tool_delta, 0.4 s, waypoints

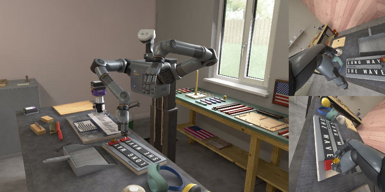R -109 606 1354, 0 100 0, -5 0 -100, 18, tips 18 28 123, 25 63 124, 6 63 124, -14 43 56. L 35 300 1236, 0 100 -1, 38 1 93, 96, tips 17 13 122, 29 -106 123, 6 -107 125, -18 -107 121. Base. Camera 674, 0 27 96, 100 -1 0

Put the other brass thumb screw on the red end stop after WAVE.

R499500502500500500486t501511497i500495498m500495498r500499500 L500500500 B500500500
